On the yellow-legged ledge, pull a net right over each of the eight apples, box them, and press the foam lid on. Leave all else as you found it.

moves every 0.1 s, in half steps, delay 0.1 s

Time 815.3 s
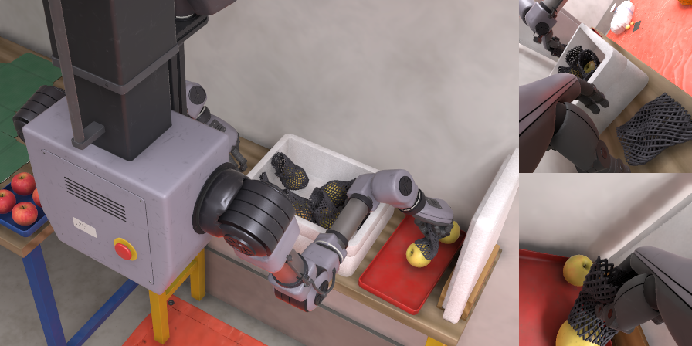C543 R620822537515599491596488526000t515540623i521555625m505554624r489540560l473538555e537792474 L493819591515596522418500557082t515502625i525405625m505404625r489460566l473462559e438795527

R485444500t501502500i500497499m500499500l500501498
R482438497t500501500r500501500
R482446497t500501500i500498500m500499500r500500502l500501500
R485458495t500501500m500500499r500500503l500500502
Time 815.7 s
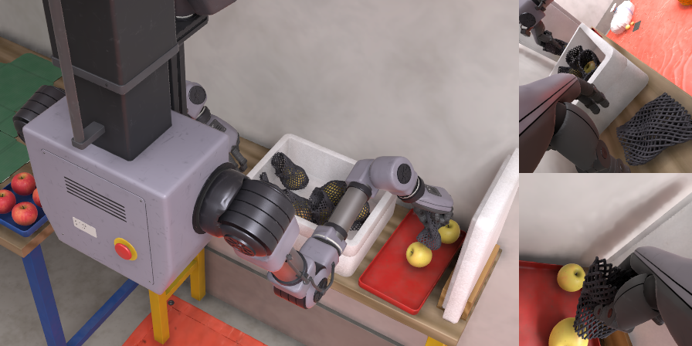C543 R617812537515599491596488526003t515538624i521555625m505555625r488541557l473539553e536792476 L493819591515596522418500557082t515502625i525405625m505404625r489460566l473462559e438795527

R492478498t500501500m500500499r500499503
Rm500499500r500499503l500499503
Rm500500501
Rt500501500r500500502
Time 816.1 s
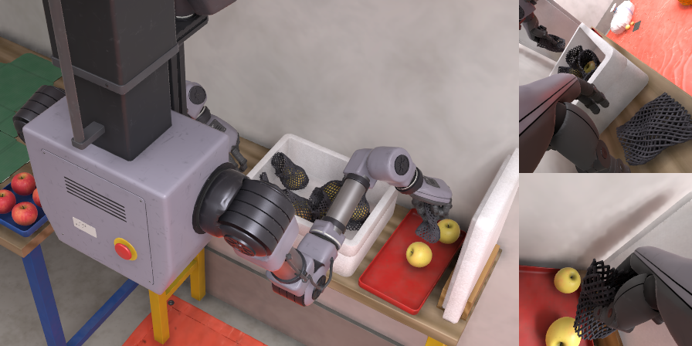C543 R615806537515599491596488526004t515537624i521555626m505555625r489541562l473538556e536791477 L493819591515596522418500557082t515502625i525405625m505404625r489460566l473462559e438795527

Rl500500501
R498500499m500499500r500500502l500500501 L501498502498500501500
R495496503499498502500 L505492510491496501500
R491494508501496504500l500500501 L513484521483492501500
R490490512501492504500 L520476531472490502500
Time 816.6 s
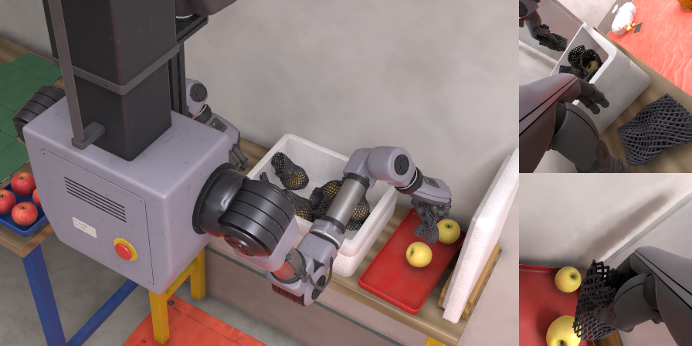C543 R614805537514599491596489527004t515536625i521555626m505555626r489540564l473538557e536791478 L494818593514598516416503554082t515502625i525405625m505404625r489460566l473462559e439793531

R486486512503490505500 L529470536466488502500
R483484514502488507500 L534468533464486502500
R483484514502488507500 L540470525464484502500
R483484514502488507500 L544476520463484503500
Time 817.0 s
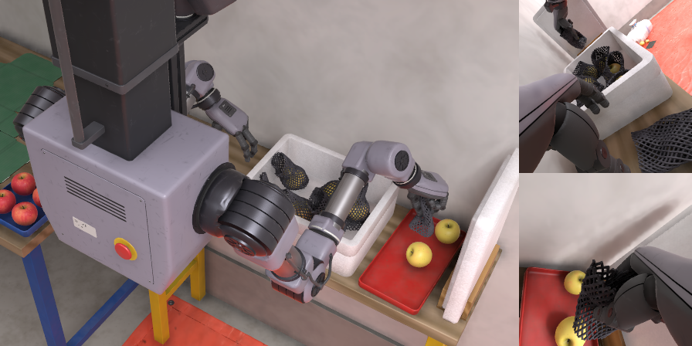C543 R611803540510599494593493535004t515536625i521555626m505555626r489540564l473538558e535791479 L501812598511599493411513544082t515502625i525405625m505404625r489460566l473462559e443786545

R483484514502488507500 L548480513464484502500
R481486513501488509500 L554484508466482502500
R481486513502488507500 L556486502465482504500
R484486512502488507500 L559488499465482504500
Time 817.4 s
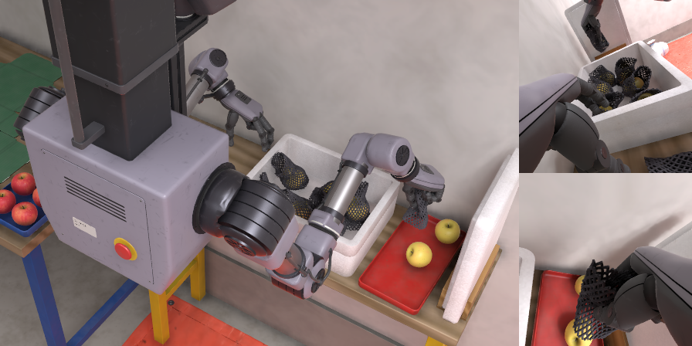C543 R607799543506600496590497543004t515536625i521555626m505555626r489540564l473538558e535790481 L512808599511594469406520529082t515502625i525405625m505404625r489460566l473462559e449778553

R483486514502488507500 L558490495466482502500
R483484514502488507500 L559492491468482503500
R481484513504488507500 L558492486467482505500
R482486511502488507500 L557494484467480507500
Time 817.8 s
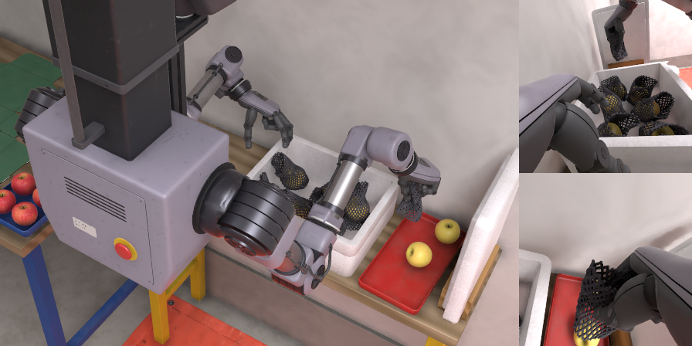C543 R604796546501600498587500550004t515536625i521555626m505555625r489540564l473538558e536789483 L524806597513585448403522511082t515502625i525405625m505404625r489460566l473462559e456771557

R482488511501488509500 L556498480467480507500
R481488513502486507500 L553502476467480505500
R481486513502488507500 L554504475467480505500
R479486513502488507500 L554506475467478507500
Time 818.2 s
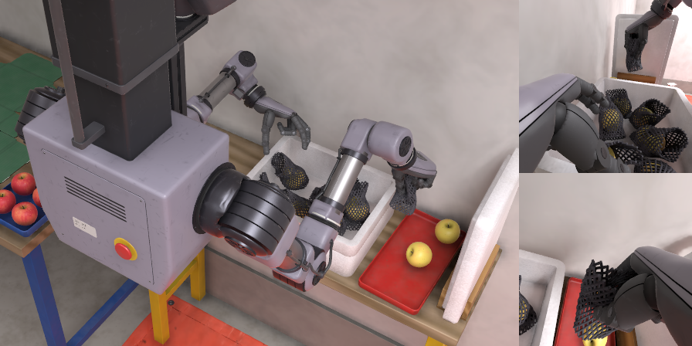C543 R600794548497600499582503558004t515536625i521555626m505555625r489540564l473538558e536788484 L535805591518571432402518493082t515502625i525405625m505404625r489460566l473462559e460767557

R479488513504488507500 L554504475469478507500
R479490513502486507500 L553496476469478507500
R481492513502488507500 L553488478467480507500
R481492513502488507500 L552486480467480507500
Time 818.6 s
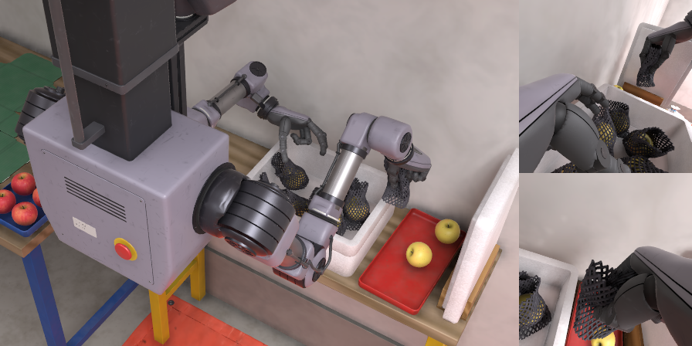C543 R595792551492600500576506565004t515536625i521555626m505555625r489540564l473538558e536787486 L546804586526554420404509475082t515502625i525405625m505404625r489460566l473462559e465765556

R479492513502488507500 L555486479467480507500
R479492513502488507500 L553488476466480508500
R479494513502488507500 L553486476468480509500
R479494514502486507500 L557484478466480508500
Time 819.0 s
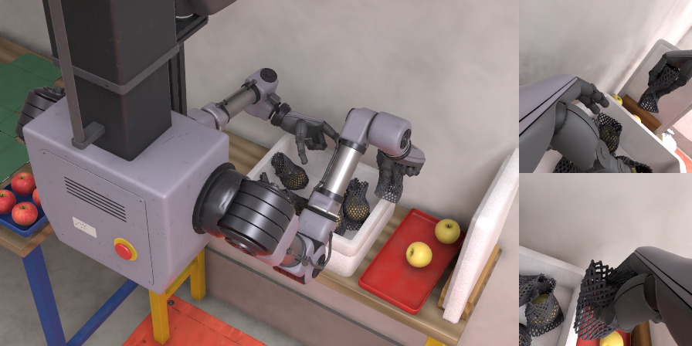C543 R591790554487599501570509571004t515536625i521555626m505555625r489540564l473538558e536786488 L558801581535536413408496461082t515502625i525405625m505404625r489460566l473462559e469763553

R479494513502488507500 L557486478467480507500
R480496511502488507500 L555486479467482507500
R482496511502490507500 L552486480469484507500
R485496508503492505500 L545486482475486507500
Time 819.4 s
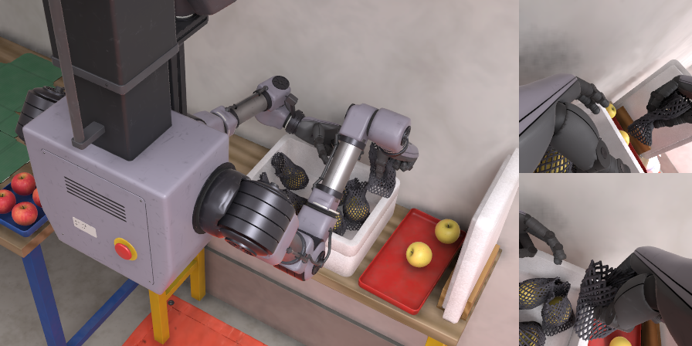C543 R587789556483598501563511577004t515536625i521555626m505555625r489540564l473538558e536786489 L569797576544517412414481453082t515502625i525405625m505404625r489460566l473462559e473760551

R489498507501494504500 L531490488482490505500
L514496494
R498500501 L504500499498498501500
hold
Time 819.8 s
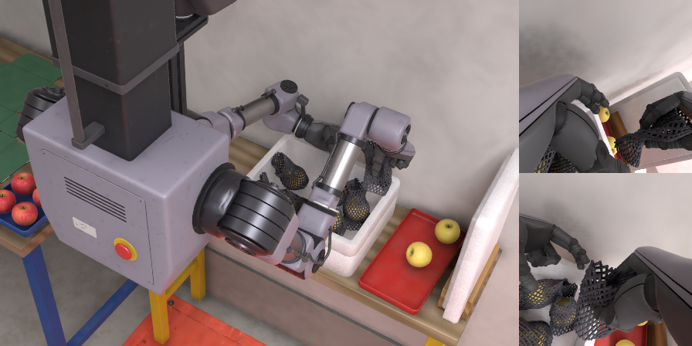C543 R585789557481598500561512578004t515536625i521555626m505555625r489540564l473538558e536785489 L574795575548511413417475451082t515502625i525405625m505404625r489460566l473462559e475759550

hold
R492500514
R484498531
R474496551
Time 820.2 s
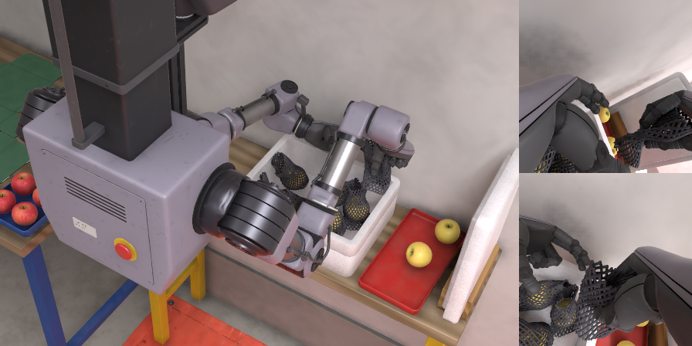C543 R584789560481598501561512578004t515536625i521555626m505555625r489540564l473538558e534784492 L574795575548511413417474451082t515502625i525405625m505404625r489460566l473462559e475759550

R470498558
R469498555
R473498546
R479498535
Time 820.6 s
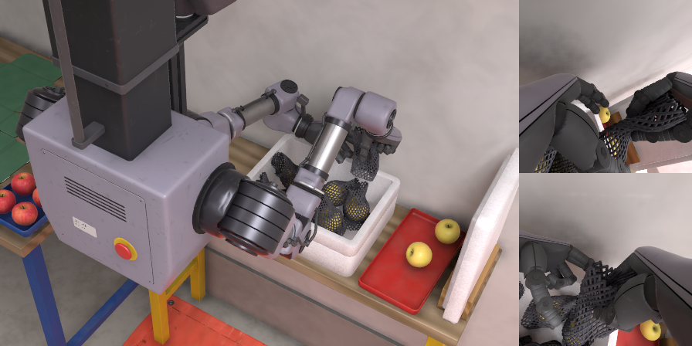C543 R578788570481598500561512578004t515536625i521555626m505555625r489540564l473538558e529781498 L574795575548512413417475451082t515502625i525405625m505404625r489460566l473462559e475759550

R486500527
R491500516
hold
hold
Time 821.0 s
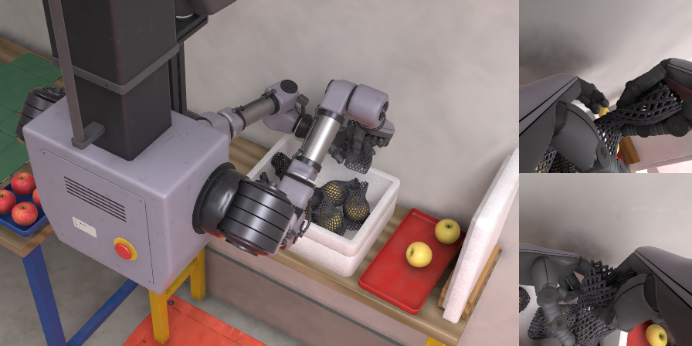C543 R576788575481598500561512578004t515536625i521555626m505555625r489540564l473538558e525778502 L574795575548512413417475451082t515502625i525405625m505404625r489460566l473462559e475759550

hold
Lt500498500i500505500m500503500
Lt500495500i499508500m500507500
Lt500492500i499510500m500510500
Lt500490500i499510500m500511500
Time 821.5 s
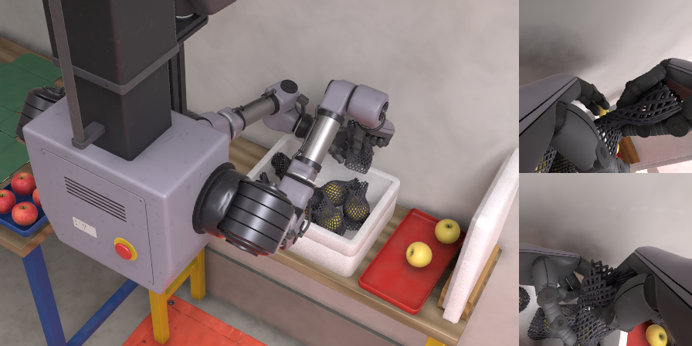C543 R576788574481598501561512578004t515536625i521555626m505555625r489540564l473538558e525778502 L574795575548512413417475451073t515498625i524411625m505409625r489460566l473462559e475759550

Lt500490500i499511500m500511500
Lt500491500i499511500m500511500
Lt500491500i499511500m500510500
Lt500491500i499511500m500510500
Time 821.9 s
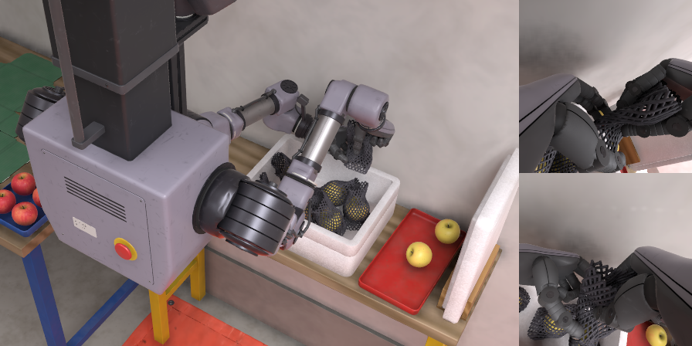C543 R576788574481598501561512578004t515536625i521555626m505555625r489540564l473538558e525778502 L574795575548512413417475451048t515487625i523425625m505423626r489460566l473462559e475759550

Lt500490500i499511500m500511500
Lt500490500i499511500m500511500
Lt500489500i500505500m500506500
Lt500489500i500504500m500505500
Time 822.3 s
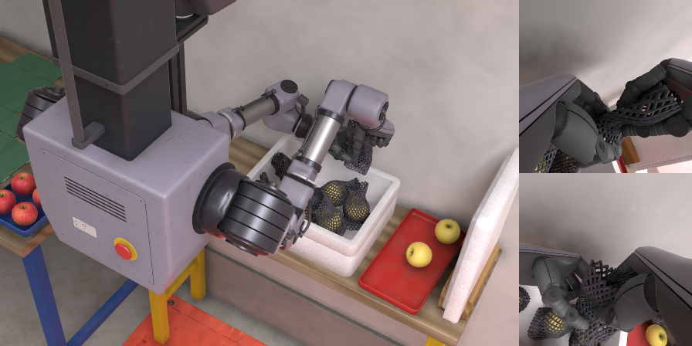C543 R576788574481598501561512578004t515536625i521555626m505555625r489540564l473538558e525778502 L574795575548512413417475451023t515475625i522438625m505437626r489460566l473462559e475759550

Lt500496499i500503500m500503499
Lt500497498i500505499m500505498r500499498l500500498
Lt500497499i500505499m500505499r500500497
Lr500500497l500500497
